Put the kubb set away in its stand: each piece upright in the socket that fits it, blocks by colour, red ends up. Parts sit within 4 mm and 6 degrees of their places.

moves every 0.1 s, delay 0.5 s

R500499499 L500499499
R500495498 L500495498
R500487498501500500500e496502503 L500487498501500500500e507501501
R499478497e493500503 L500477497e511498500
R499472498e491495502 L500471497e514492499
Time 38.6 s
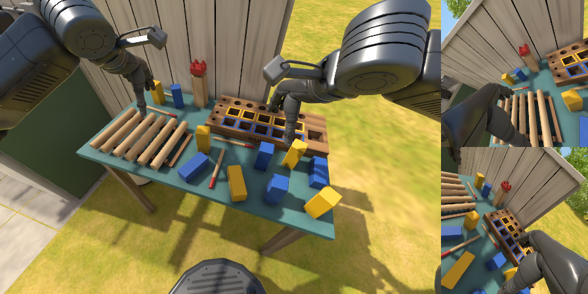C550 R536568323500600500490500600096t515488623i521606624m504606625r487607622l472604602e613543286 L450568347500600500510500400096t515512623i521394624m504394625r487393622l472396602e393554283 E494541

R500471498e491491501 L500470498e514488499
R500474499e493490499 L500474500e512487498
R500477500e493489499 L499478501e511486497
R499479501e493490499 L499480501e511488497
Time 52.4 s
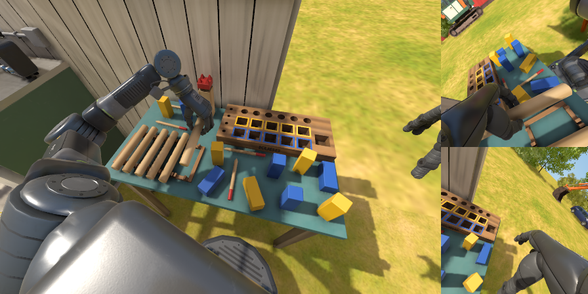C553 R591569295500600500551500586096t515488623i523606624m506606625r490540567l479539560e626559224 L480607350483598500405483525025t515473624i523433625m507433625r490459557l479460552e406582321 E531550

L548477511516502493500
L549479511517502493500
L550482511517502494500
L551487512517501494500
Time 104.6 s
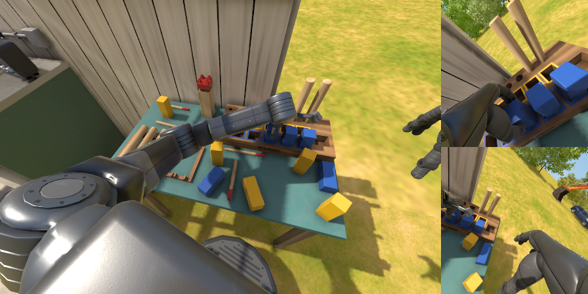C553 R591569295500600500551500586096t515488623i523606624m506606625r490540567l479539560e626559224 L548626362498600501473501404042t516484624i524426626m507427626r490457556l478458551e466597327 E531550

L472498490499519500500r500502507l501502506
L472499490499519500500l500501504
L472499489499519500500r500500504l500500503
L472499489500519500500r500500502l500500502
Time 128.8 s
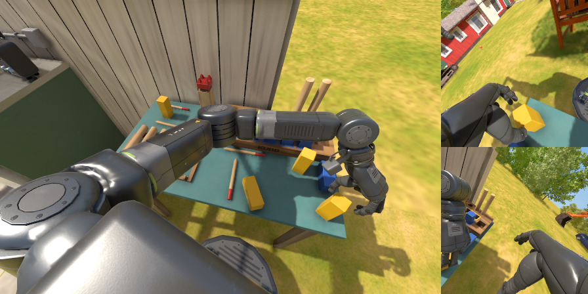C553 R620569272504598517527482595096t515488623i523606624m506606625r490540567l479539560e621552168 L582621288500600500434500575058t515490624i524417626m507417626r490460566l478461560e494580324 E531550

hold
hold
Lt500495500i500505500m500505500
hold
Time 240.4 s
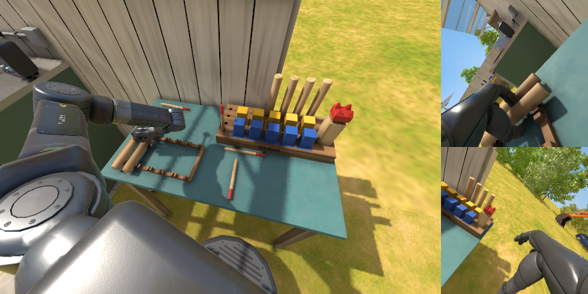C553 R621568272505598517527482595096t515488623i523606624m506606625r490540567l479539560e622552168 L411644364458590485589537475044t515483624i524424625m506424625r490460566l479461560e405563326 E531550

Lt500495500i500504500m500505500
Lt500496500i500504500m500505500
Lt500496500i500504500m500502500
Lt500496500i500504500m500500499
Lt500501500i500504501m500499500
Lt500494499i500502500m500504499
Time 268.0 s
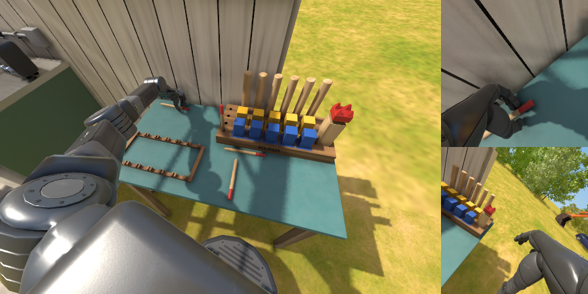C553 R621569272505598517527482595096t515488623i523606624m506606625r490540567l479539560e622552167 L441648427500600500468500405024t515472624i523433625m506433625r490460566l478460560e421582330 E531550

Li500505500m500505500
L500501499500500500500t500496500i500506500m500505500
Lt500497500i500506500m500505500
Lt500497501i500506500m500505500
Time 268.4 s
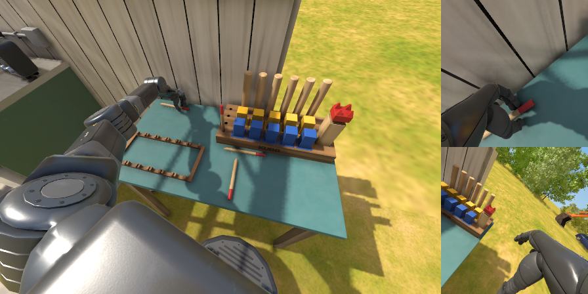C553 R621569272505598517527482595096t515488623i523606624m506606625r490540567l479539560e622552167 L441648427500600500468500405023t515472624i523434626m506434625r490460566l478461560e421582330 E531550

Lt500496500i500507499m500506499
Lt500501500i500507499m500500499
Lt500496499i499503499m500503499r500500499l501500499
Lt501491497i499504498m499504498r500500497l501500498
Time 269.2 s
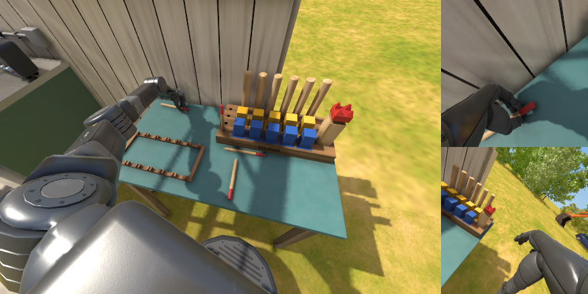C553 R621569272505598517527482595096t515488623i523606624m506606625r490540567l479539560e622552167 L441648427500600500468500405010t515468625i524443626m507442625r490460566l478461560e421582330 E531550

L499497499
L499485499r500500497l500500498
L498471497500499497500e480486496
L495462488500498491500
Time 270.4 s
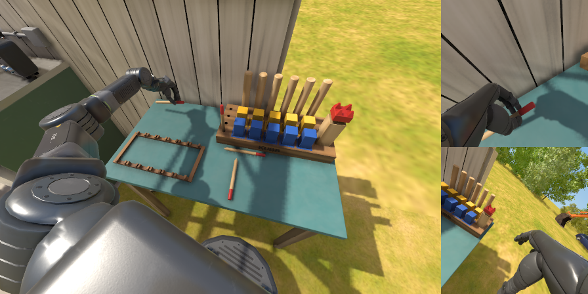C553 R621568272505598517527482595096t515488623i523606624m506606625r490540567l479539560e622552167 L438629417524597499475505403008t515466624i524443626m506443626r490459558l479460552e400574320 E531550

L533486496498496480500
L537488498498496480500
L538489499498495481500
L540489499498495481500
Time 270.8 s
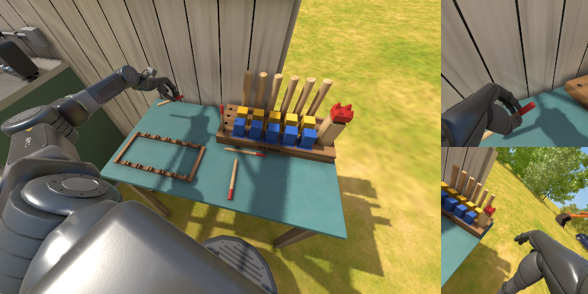C553 R621568272505598517527482595096t515488623i523606624m506606625r490540567l479539560e622552168 L444619410550586498482508402008t515466624i524443626m506443626r490459557l478458551e393570314 E531550

L540489499498496480500
L540489499499496480500e511517503
L539490500499495480500e512518503
L540490499498495481500
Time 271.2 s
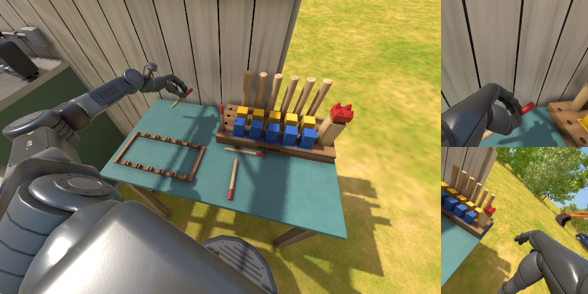C553 R621568272505598517527482595096t515488623i523606624m506606625r490540567l479539560e622552167 L459613410572569500491509401008t515466624i524443626m506443626r490458556l478458551e394574313 E531550

L541490499498496481500
L541489499499496480500
L540490499498496481500
L539491499498496481500
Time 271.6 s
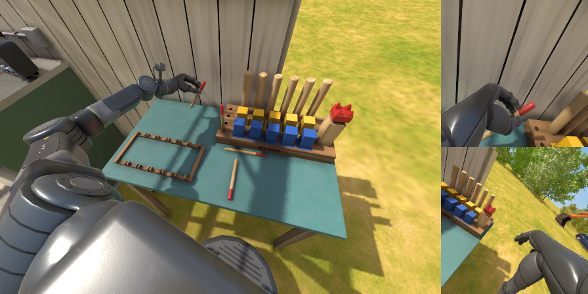C553 R621569272505598517527482595096t515488623i523606624m506606625r490540567l479539560e622552167 L476608410589546504500508400008t515466624i524443626m506443626r490458556l478458551e398581315 E531550

L536492500499496483500
L528502499499496486500
L518506500499497491500
L509506500
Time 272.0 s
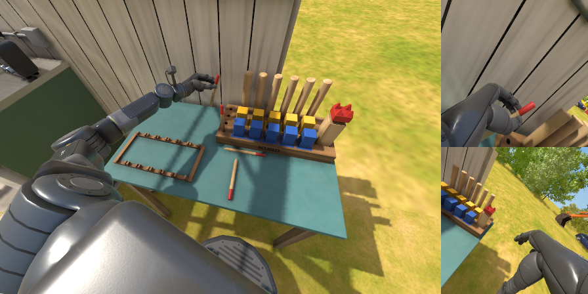C553 R621569272505598517527482595096t515488623i523606624m506606625r490540567l479539560e622552167 L493603409597521508508504400008t515466624i524443626m506443626r490458556l478458551e406591316 E531550

L502501499500500498500
hold
L499500500500500500500
hold
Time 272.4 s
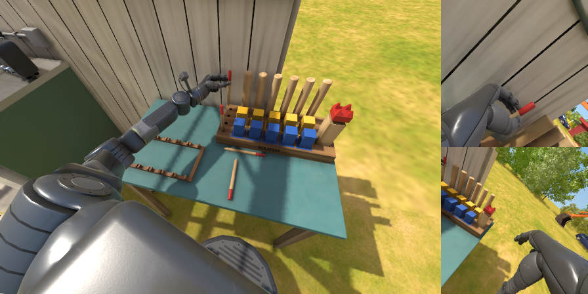C553 R620569272505598517527482595096t515488623i523606624m506606625r490540567l479539560e621552167 L505602409599501513513500401008t515466624i524443626m506443626r490458556l478458551e418604314 E531550

L500499500
hold
L500501500499500501500
L499505501498500501500
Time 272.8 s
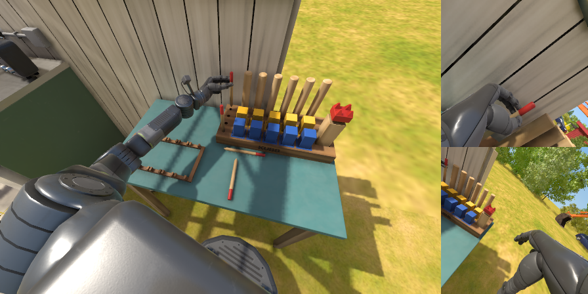C553 R621569272505598517527482595096t515488623i523606624m506606625r490540567l479539560e622552168 L506603409599500513513500401008t515466624i524443626m506443626r490458556l478458551e420605313 E531550

L498507501498500501500
L499510500
L500509500
L500509500
L499509500500500501500
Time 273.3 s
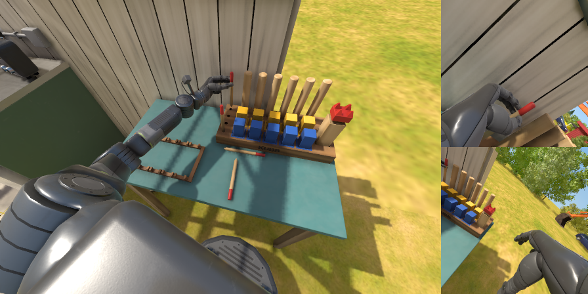C553 R621569272505598517527482595096t515488623i523606624m506606625r490540567l479539560e622552167 L506603409599501513513499401008t515466624i524443626m506443626r490458556l478458551e419604314 E531550

L498510499500500502500
L498510499499500503500
L497511500499500503500
L497510500500500503500
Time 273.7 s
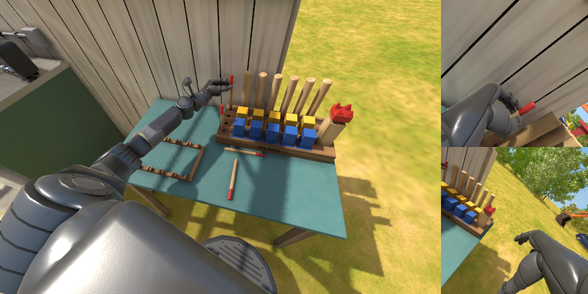C553 R621569272505598517527482595096t515488623i523606624m506606625r490540567l479539560e622552167 L506607410599502513513498401008t515466624i524443626m506443626r490458556l478458551e421607313 E531550

L499509499
L499507500
L500506500t502487496i498507498r500499500
L500504500500500498500
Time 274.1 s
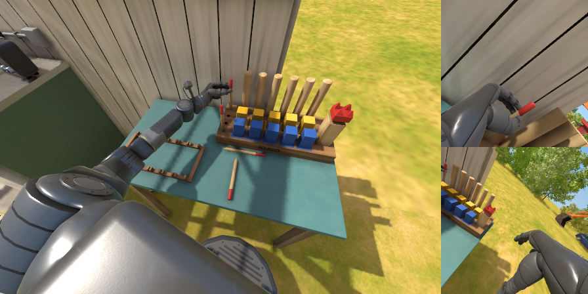C553 R621569272505598517527482595096t515488623i523606624m506606625r490540567l479539560e622552167 L505612409599505513513497401008t515466624i524443626m506443626r490458556l478458551e421607312 E531550

L500501500500500495500
L499501500500500495500
hold
hold
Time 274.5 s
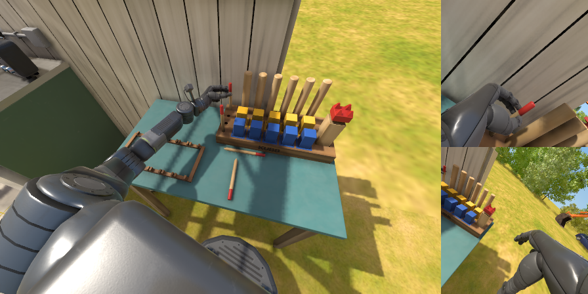C553 R621569272505598517527482595096t515488623i523606624m506606625r490540567l479539560e622552167 L505616410599507513513498401008t515466624i524443626m506443626r490458556l478458551e423609311 E531550

hold
Lt501492497i499504498m500504498
Lt500498500i500501500m500501500
Lt500501500i500499500m500499500
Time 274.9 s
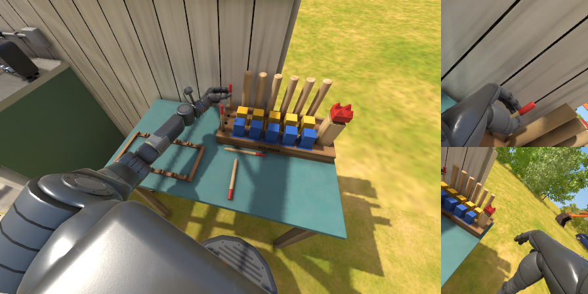C553 R621569272505598517527482595096t515488623i523606624m506606625r490540567l479539560e622552168 L505616410599501513513497401008t515466624i523443626m506442626r490457556l478458551e427613309 E531550

Lt500501500i500499500m500498500
Lt500502500i500498500m500498500
Lt500502500i500497500m500497500
Lt500506500i500491500m500493500r500501502l500501501
Lt500505500r500502504l501503503
Lt500503500r500501503l500501504
Lr500501506l500501503
Li500500499r500501505l501501506
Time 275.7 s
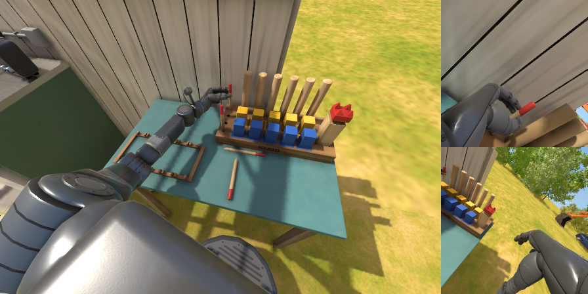C553 R621569272505598517527482595096t515488623i523606624m506606625r490540567l479539560e622552167 L505617409599502513513497401013t515469625i523441626m506440626r490457556l478458551e427613309 E531550

Lr500501505
L496498499r500500502
L485492498r500500502l500500501
L475487494502501501500
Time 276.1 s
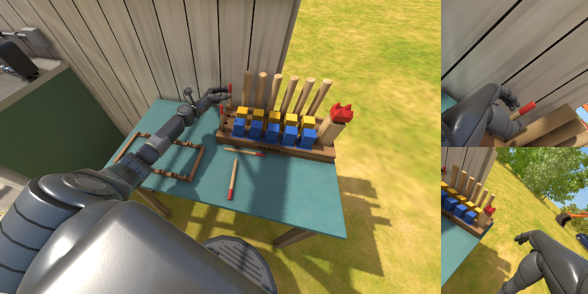C553 R621569272505598517527482595096t515488623i523606624m506606625r490540567l479539560e622552168 L505617409599502513513497401025t515474625i523433626m506434626r490459560l478460554e427613309 E531550

L472481486505505504500e467488493
L476480479507509507500e465485492
L483479475510511509500e470486493
L489482473511512509500e476488493
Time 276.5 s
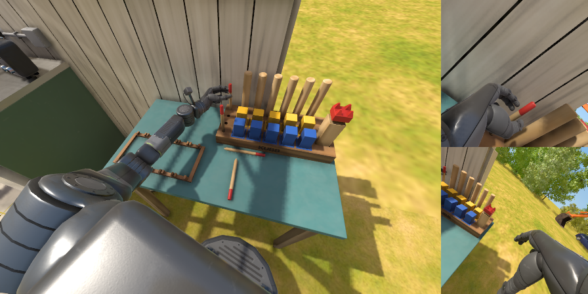C553 R620569272505598517527482595096t515488623i523606624m506606625r490540567l479539560e621552167 L504616409599502513513497401025t515474625i523433625m506434626r490460565l479461559e424612309 E531550

L493483472511513510500e478487494
L493482472511513510500e480486495
L493482472512514510500e481485495
L493482472512514510500e481484496
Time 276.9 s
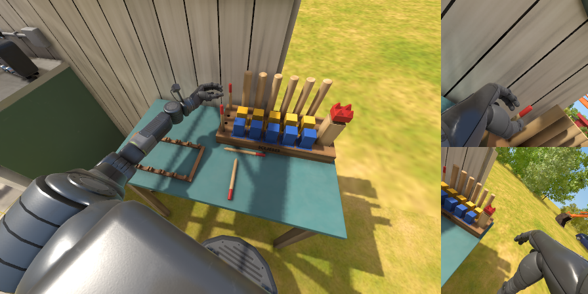C553 R621569272505598517527482595096t515488623i523606624m506606625r490540567l479539560e622552168 L493609403600508505505505400025t515474625i523433625m506434626r490460566l479461559e412607306 E531550

L493483472511513510500
L494484472511513510500
L496487472511513510500
L498491473511513510500
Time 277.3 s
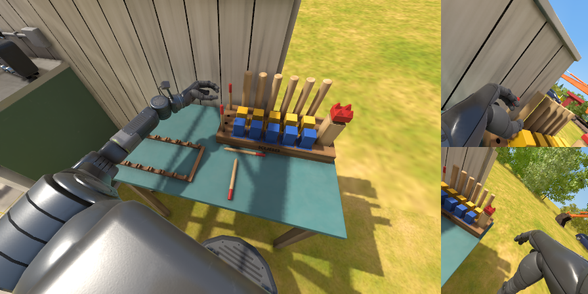C553 R621569272505598517527482595096t515488623i523606624m506606625r490540567l479539560e622552168 L490603391597522490485520403025t515474625i523433625m506434626r490460566l479461559e402601304 E531550

L500495474511513510500
L503499474511513510500
L505505474512513511500
L508509475511513511500
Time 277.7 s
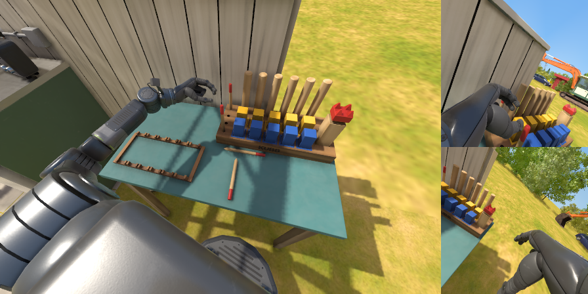C553 R621569272505598517527482595096t515488623i523606624m506606625r490540567l479539560e622552168 L487597379589539478464532412025t515474625i523433625m506434626r490460566l479461559e395594302 E531550

L510513476511513510500
L511516476511513510500e500495504
L512518476511513510500e500495504
L512519475511513511500e502495506
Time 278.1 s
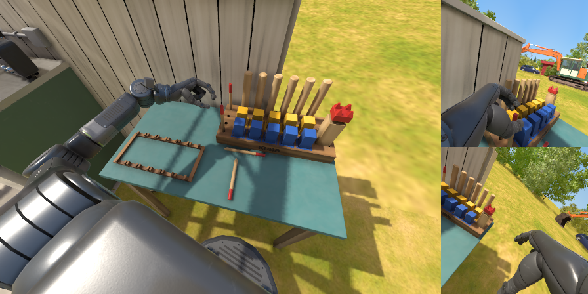C553 R621569272505598517527482595096t515488623i523606624m506606625r490540567l479539560e622552168 L487596367578555470444538426025t515474625i523433625m506434626r490460566l479461559e392590302 E531550

L513519475511513510500e503498506
L513519476511513510500
L513520476512513510500
L513520475512513510500
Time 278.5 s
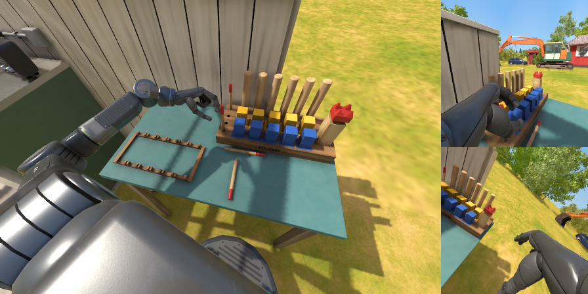C553 R621569272505598517527482595096t515488623i523606624m506606625r490540567l479539560e622552168 L490603357562571467426539445025t515474625i523433625m506434626r490460566l479461559e392588303 E531550

L513520475511513510500
L513519475511513510500
L512519475511513511500
L512519475511512510500
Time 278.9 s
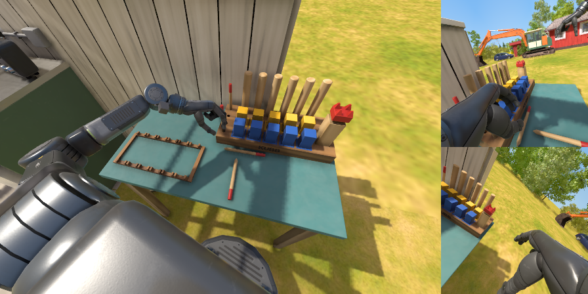C553 R621569272505598517527482595096t515488623i523606624m506606625r490540567l479539560e622552168 L495611347545584470412535466025t515474625i523433625m506434626r490460566l479461559e393587306 E531550

L513520475511512510500
L513520475512513510500
L512520475511513510500
L511519477510511509500
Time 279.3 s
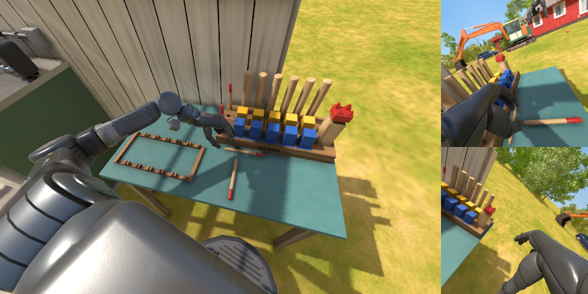C553 R621568272505598517527482595096t515488623i523606624m506606625r490540567l479539560e622552168 L499620337527594478404525489025t515474625i523433625m506434626r490460566l479461559e397589309 E531550

L509521482508508507500
L506519488505506505500
L502512494
hold
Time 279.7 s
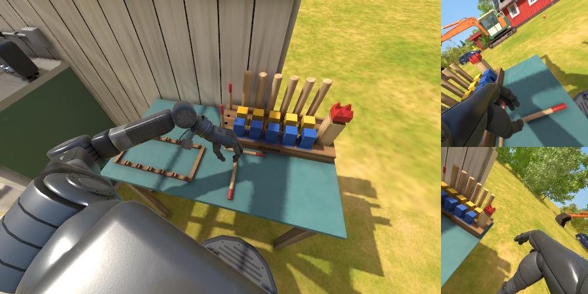C553 R621569272505598517527482595096t515488623i523606624m506606625r490540567l479539560e622552168 L504629327510599491401511509025t515474625i523433625m506434626r490460566l479461559e404594312 E531550

hold
hold
hold
hold
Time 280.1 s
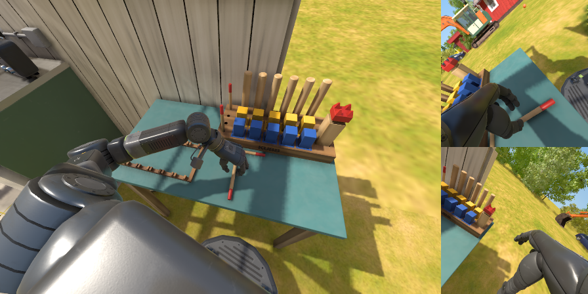C553 R620569272505598517527482595096t515488623i523606624m506606625r490540567l479539560e622552168 L506637320500600500402500521025t515474625i523433625m506434626r490460566l479461559e409598312 E531550

L500500501
hold
L500500501
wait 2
L499509500501500500500
L499518500501499500500
L499522499
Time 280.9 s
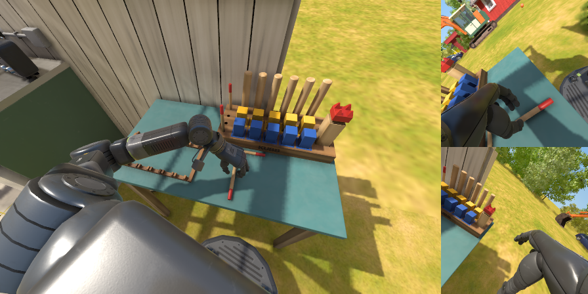C553 R620569272505598517527482595096t515488623i523606624m506606625r490540567l479539560e622552168 L506638320500600500402500521025t515474625i523433625m506434626r490460566l479461559e409598312 E531550

L499519500
L500515500
L500511501
L500506500
hold
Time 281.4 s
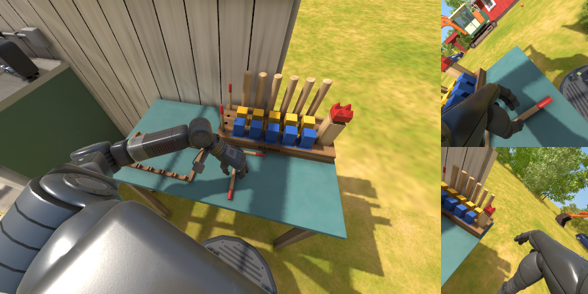C553 R620569272505598517527482595096t515488623i523606624m506606625r490540567l479539560e622552168 L506642320500600501402499520025t515474625i523433625m506434626r490460566l479461559e408600311 E531550

L499502500m500499499
hold
Lt501499500
Lt500494499i500504500m500504500
